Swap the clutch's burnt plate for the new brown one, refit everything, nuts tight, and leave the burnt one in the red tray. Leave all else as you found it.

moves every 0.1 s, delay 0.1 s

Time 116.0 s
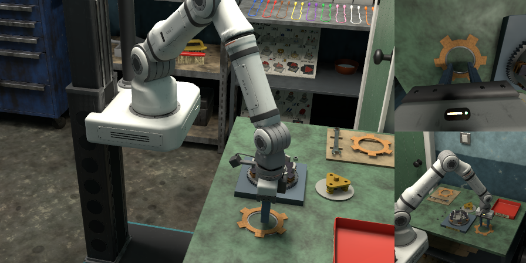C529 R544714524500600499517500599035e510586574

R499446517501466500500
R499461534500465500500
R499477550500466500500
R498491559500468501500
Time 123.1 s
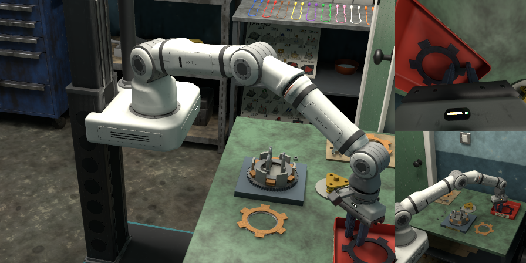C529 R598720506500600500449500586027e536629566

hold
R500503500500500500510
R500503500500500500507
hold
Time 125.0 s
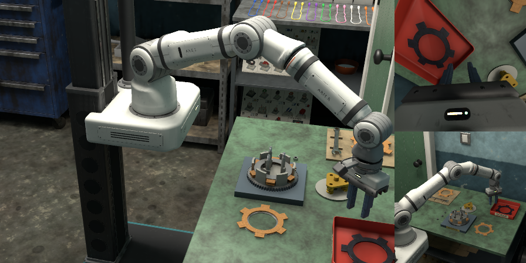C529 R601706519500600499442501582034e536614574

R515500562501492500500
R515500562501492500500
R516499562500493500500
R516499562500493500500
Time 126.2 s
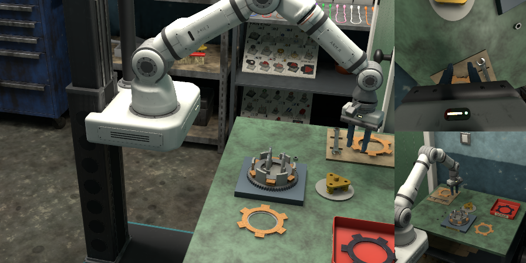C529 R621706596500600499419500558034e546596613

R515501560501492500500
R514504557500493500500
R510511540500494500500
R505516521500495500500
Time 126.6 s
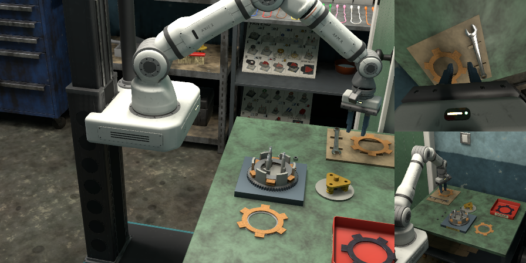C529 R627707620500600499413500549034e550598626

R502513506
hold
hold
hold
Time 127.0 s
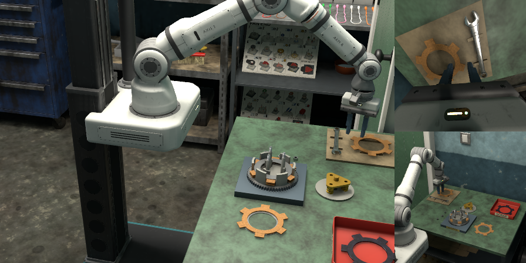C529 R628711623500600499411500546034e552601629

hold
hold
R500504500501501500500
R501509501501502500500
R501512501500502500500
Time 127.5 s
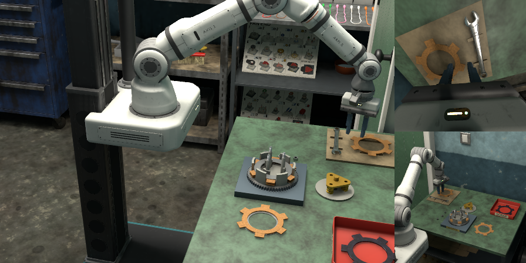C529 R628711623500600500411500547034e552601629

R501511500
R500509500
R499508500
R499505500
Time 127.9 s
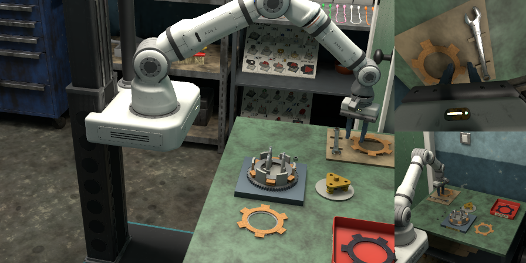C529 R628716623500600500412500548034e554604628

hold
hold
hold
R500499500500500500465
hold
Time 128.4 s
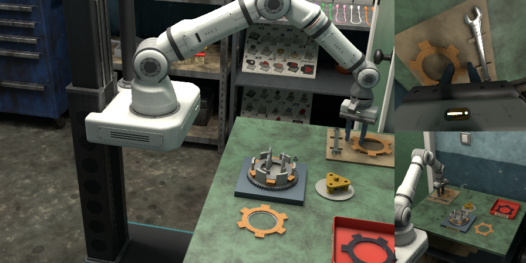C529 R628717623500600500412500548034e554605628

hold
R500500500
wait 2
R500493500
R500483500
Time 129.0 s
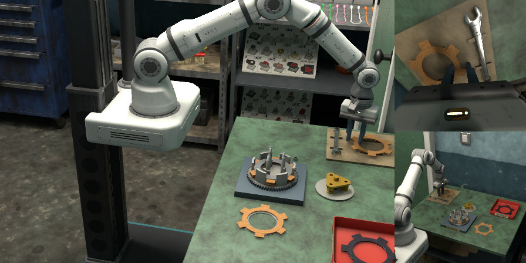C529 R628717623500600500412500548027e554605628

R500466500
R498454499
R489448494
R477452487
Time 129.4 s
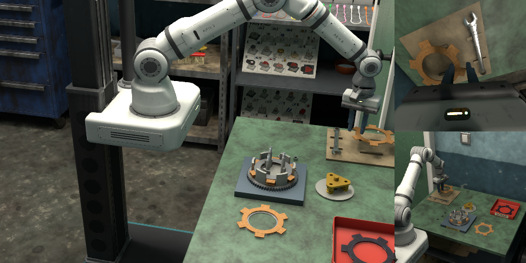C529 R628706623500600500412500548027e550598629

R462467479
R450484473500500500500
R444496470
R444498469
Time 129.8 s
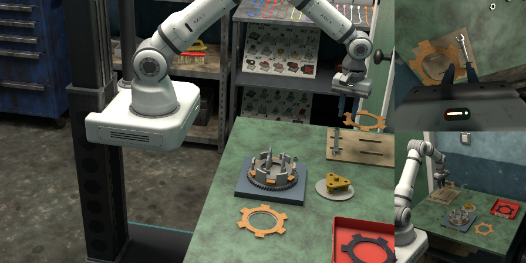C529 R614692615500600500412500548027e537583625

R444499469
R444499469
R444499469
R444499470
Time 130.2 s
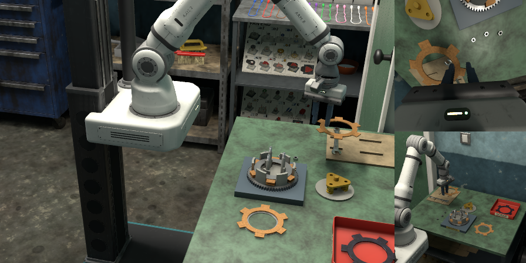C529 R591692603500600500412500548027e524572620

R444500470
R444500469
R445499469
R445499470
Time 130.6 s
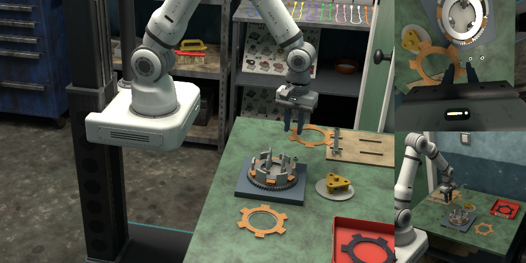C529 R568692590500600500412500548027e511565615

R446500471
R451504473
R468514482
R487524492
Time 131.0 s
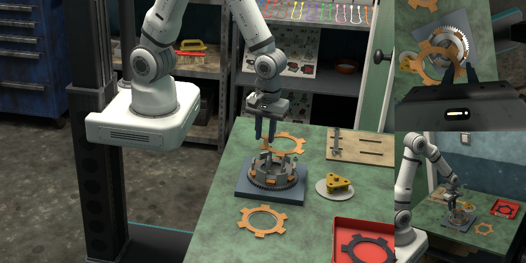C529 R546692578500600500412500548027e499561611

R499526498
R501522499500500500500
R500512500
R499505500
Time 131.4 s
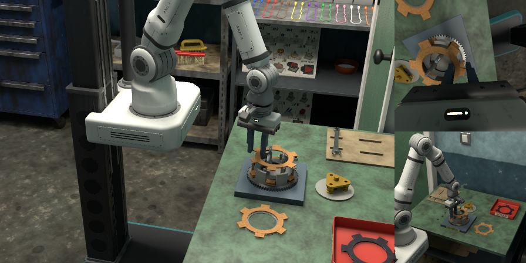C529 R543702576500600500412500548027e504565606

R500500500
hold
hold
R500501500500499500500
R500504499
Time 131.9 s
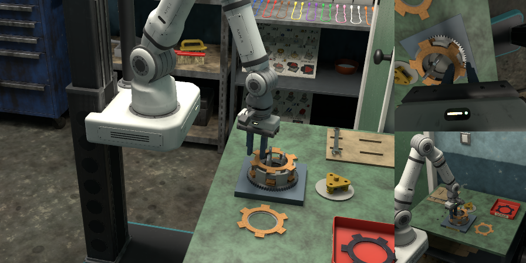C529 R543703576500600500412500548027e505565605

R500506499
R500505500
R500503501
hold
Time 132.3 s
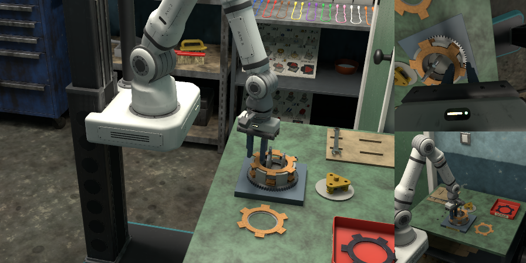C529 R543705576500600500412500547027e506566604

hold
hold
R500505500
R500509500
R500511500
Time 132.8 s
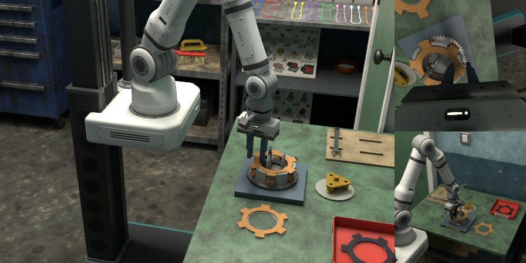C529 R543706576500600500412500547027e507567604

R500508500
R500505500
hold
hold
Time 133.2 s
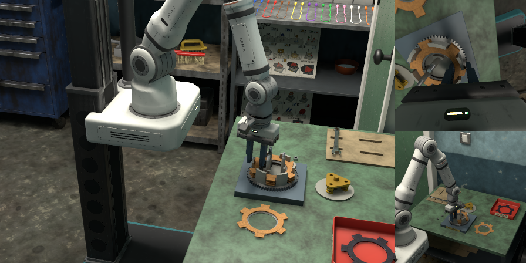C529 R543709576500600500412500547027e509569602

R500500500500500500510
R500500500500500500507
hold
hold
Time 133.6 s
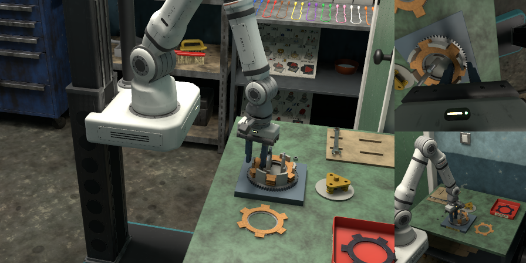C529 R543709576500600500412500547035e510569602

R499500500
hold
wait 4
R500491500500500500505
R500481500
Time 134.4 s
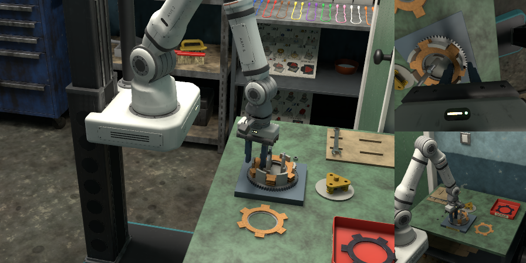C529 R543709576500600500412500547034e509569602

R500468500
R500461498500501500500
R501462488500508500500
R501469475500516500500
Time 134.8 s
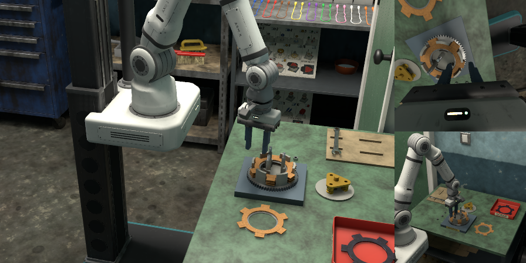C529 R543696576500600500413500549039e502563608

R502483458500524500500
R502494446500527500500
R502500440500529500500
R502501439500529500500
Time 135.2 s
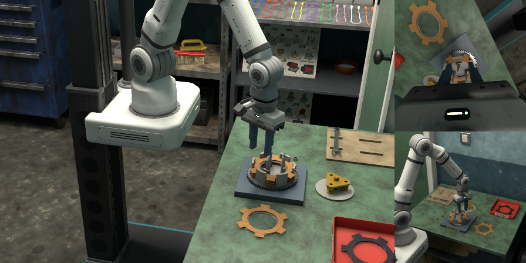C529 R543690558500600500434500575039e498563604

R502501439500529501500
R502504440500530501500
R502517447499533500500
R501532458499535500500
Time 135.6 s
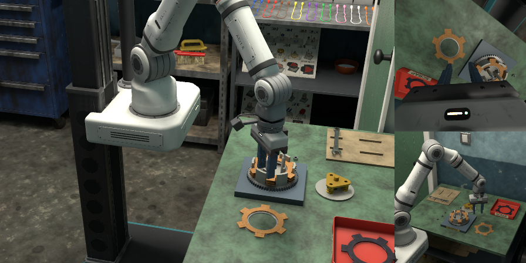C529 R544691533500600501471499596039e502570590

R501546476499534500500
R501552491499529500500
R500543500499521500500
R499528501499514500500
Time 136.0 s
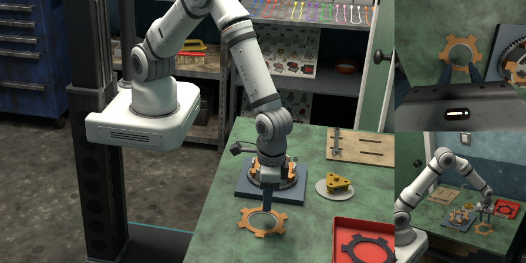C529 R544709524500600500515500599039e507582577

R499513500500507500500
R500505501
hold
hold
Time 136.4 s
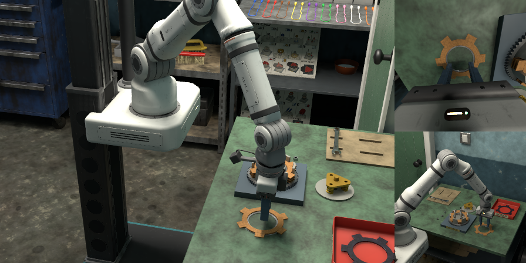C529 R544715524500600500524500597039e510586573

R500504500
R501509500
R501514500
R500514501
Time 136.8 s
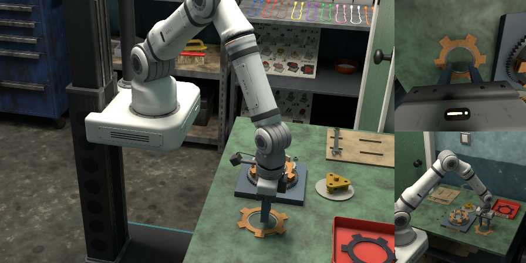C529 R545717524500600500524500597039e510587573

R499512501
R500509500
hold
R500502500
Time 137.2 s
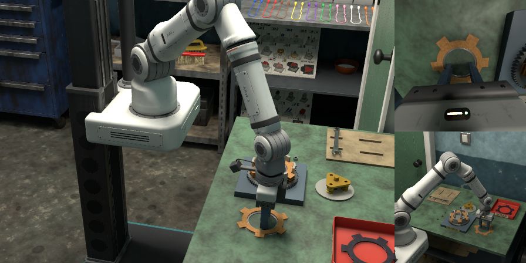C529 R545722524500600500524500597039e512590571

hold
hold
R500501500500500500515
R500502500
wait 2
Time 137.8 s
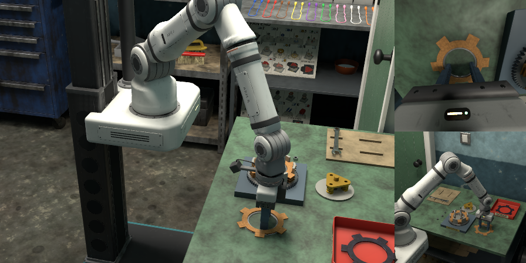C529 R545722524500600500524500597046e512590571

hold
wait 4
R499497499
R499490499
R500477500
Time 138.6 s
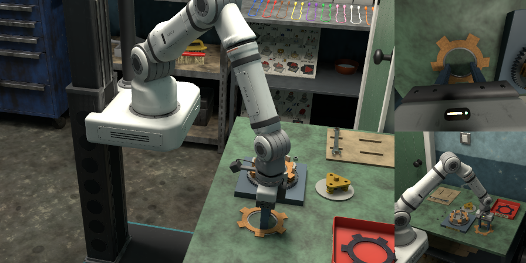C529 R545721524500600500524500597048e512590571

R500465500
R501455500
R501450502
R504451512
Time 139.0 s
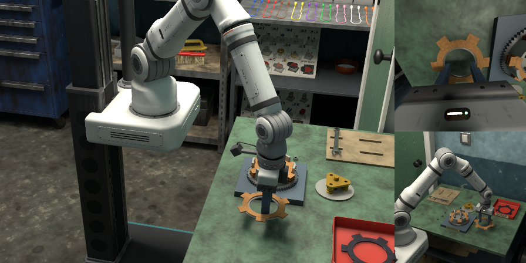C529 R545707524500600500524500597048e508583576

R506458524
R510473537
R512486546
R513496551
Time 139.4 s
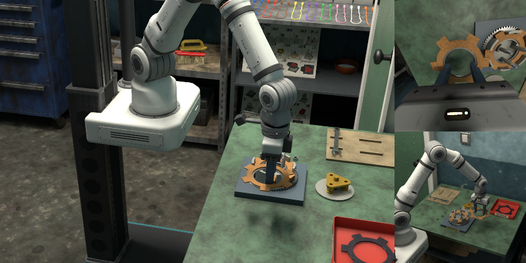C529 R548692536500600500524500597048e504573587

R513498551
R513499551
R513500550
R512504546
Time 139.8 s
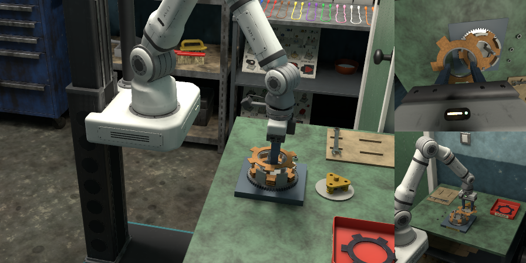C529 R553692557500600500524500597048e505568599

R510509538
R506518522
R502525508
R500523501
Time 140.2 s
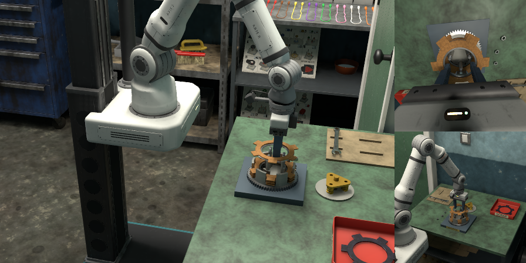C529 R557697570500600500524500597048e508567605

R499517500
hold
R499502500
R500499500
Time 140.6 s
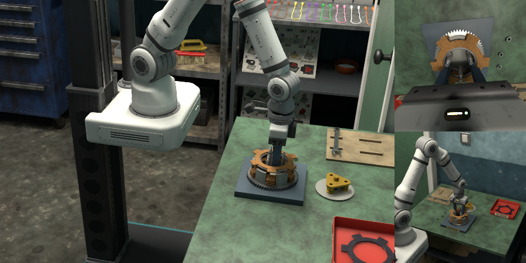C529 R557703570500600500524500597048e512570602

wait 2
R500501499
R500503499
R500505500
R500505500
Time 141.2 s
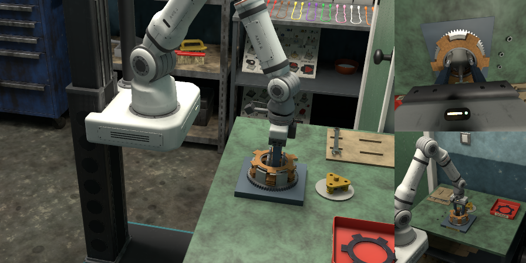C529 R557704569500600500524500597048e513571601

R499503500
R500501500
hold
hold
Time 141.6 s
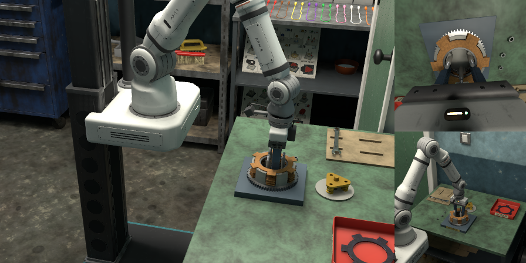C529 R557705569500600500524500597048e514571601

R500503500
R499507500
R499508500
R500505500
